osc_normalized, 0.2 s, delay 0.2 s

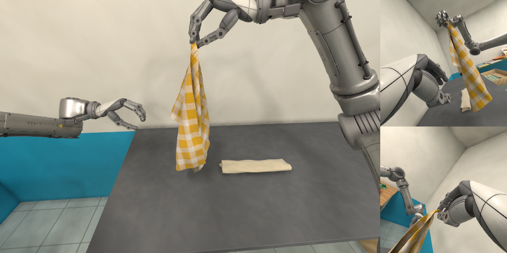R 595 -67 1386, 17 62 -76, 19 74 65, 0, tips 18 46 133, 25 61 135, 6 62 135, -11 56 131. L 654 147 1115, -15 -74 -66, -20 67 -71, 30, tips 15 -27 134, 25 -74 135, 6 -74 135, -11 -74 131. Base. Head -5 32. Camera 146 -7 1410, 84 -7 -53, -9 -100 0

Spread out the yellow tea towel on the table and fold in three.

[0.000, 0.000, 0.000, 0.000, 0.000, 0.000, 1.00, 0.000, 0.000, -0.006, 0.000, 0.000, 0.000, 0.000, 0.000, 0.000, 0.000, 0.000, 0.000, -0.002, -0.062, 0.056, 0.038, 0.163, 0.069, 0.43, 0.000, 0.000, 0.000, 0.000, 0.006, 0.000, 0.000, -0.001, 0.006, 0.000, 0.000, 0.000, 0.000, 0.000, 0.000, 0.000, 0.000]
